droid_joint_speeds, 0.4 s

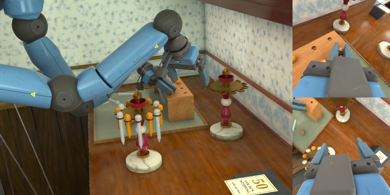R joints -34 63 61 24 -99 -39, 615 254 301, 8 54 -84, 99 -14 0, 94. L joints 67 17 99 60 -97 -64, 441 569 138, 83 -24 -50, -28 -96 0, 20. Torso joints 633. Base. Camera 897 -709 637, -38 85 -36, 92 38 -8

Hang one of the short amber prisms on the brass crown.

[0.00, 0.00, 0.00, 0.00, 0.00, 0.00, 0.00, 0.00, 0.00, 0.04, 0.00, -0.02, 0.03, 0.93, 0.000, 0.000, 0.000, 0.000]
